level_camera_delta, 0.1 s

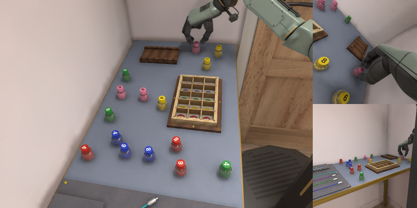R 128 514 873, -2 98 19, -98 -6 20, 26, tips 19 33 148, 31 79 150, 8 79 150, -13 49 79. Base. Camera 574, -6 71 70, 100 8 0

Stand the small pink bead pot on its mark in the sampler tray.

R501510500500500500501t500500501i500500500m500500500r500500500 B500500500
